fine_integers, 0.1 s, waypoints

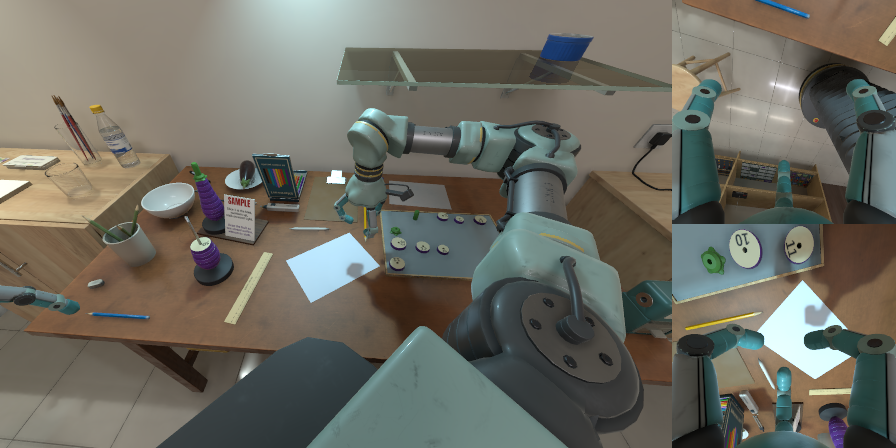R 390 -412 108, 1 0 -100, -4 100 0, 48, tips 0 -32 133, 28 16 133, -27 16 132. L 479 199 211, 0 0 -100, 0 -100 0, 142, tips 0 82 147, 71 -41 147, -71 -41 147. Base. Head -41 43. Camera 87 -56 547, 55 -48 -69, -66 -75 0
39008,-41184,10806,-611,31346,-28,4797,0,-3208,13275,2784,1611,13260,-2736,1603,13230,47937,19935,21061,-31414,-8,28,14210,0,8201,14657,7109,-4105,14653,-7108,-4105,14653,0,0,0,-7188,7513

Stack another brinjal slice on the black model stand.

34471,-49204,7524,-544,31384,-92,4802,0,-3200,13326,2807,1556,13262,-2727,1645,13268,47943,19995,21045,-31418,-9,12,14210,0,8202,14656,7109,-4105,14653,-7109,-4106,14653,6,13,4,-7144,7510
